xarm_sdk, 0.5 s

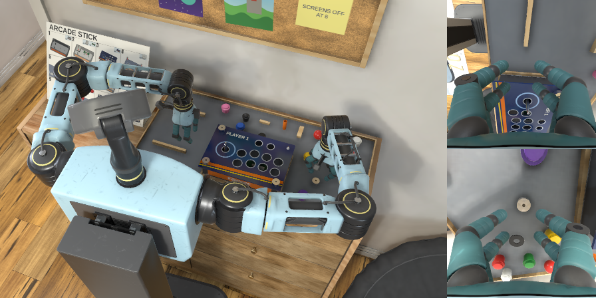R 426 -444 68, 0 0 -100, 30 95 0, 38, tips 19 -27 131, 19 27 131, -19 27 131, -19 -27 131. L 407 5 141, 0 0 -100, 100 -1 0, 34, tips 19 25 131, 19 -25 131, -19 -25 131, -19 25 131. Base. Camera -392 -354 1227, 57 17 -81, 26 -96 -1
right.set_servo_cartesian([425.8, -443.6, 68.2, 179.8, 0.0, 162.6])
right.set_gripper_position(290)
right.move_thumb(18.9, -27.0, 131.0)
right.move_index(18.6, 27.4, 131.3)
right.move_middle(-18.6, 27.1, 130.9)
right.move_ring(-18.6, -27.1, 131.0)
left.set_servo_cartesian([407.2, 5.1, 141.1, -180.0, -0.2, 89.5])
left.set_gripper_position(260)
left.move_thumb(18.7, 25.2, 130.9)
left.move_index(18.6, -25.3, 131.0)
left.move_middle(-18.6, -25.1, 131.0)
left.move_ring(-18.6, 25.0, 131.0)
base.move(0.0, 0.0, 0.0)

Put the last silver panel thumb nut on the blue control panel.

right.set_servo_cartesian([425.7, -443.2, 66.2, 179.9, 0.2, 162.6])
right.set_gripper_position(292)
right.move_thumb(18.9, -27.1, 131.0)
right.move_index(18.6, 27.6, 131.3)
right.move_middle(-18.6, 28.0, 130.8)
right.move_ring(-18.6, -27.1, 130.9)
left.set_servo_cartesian([384.5, -46.3, 126.7, -180.2, -0.1, 134.4])
left.move_thumb(17.9, 24.7, 130.9)
left.move_index(18.6, -25.2, 131.0)
left.move_middle(-18.6, -24.8, 131.8)
left.move_ring(-18.6, 25.2, 131.8)
base.move(0.0, -0.1, 0.0)
